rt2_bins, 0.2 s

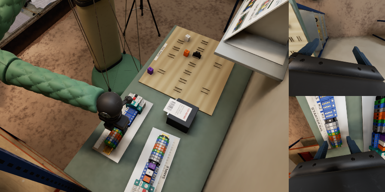R 756 -492 123, 0 0 -100, 94 33 0, 60. L 497 547 254, 0 0 -100, 0 100 0, 110. Base. Camera 1075 -626 953, -37 34 -86, 67 74 0

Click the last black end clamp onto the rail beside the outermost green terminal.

0 124 165 127 128 128 128 117 128 129 127 128 128 128 0 128 128 128
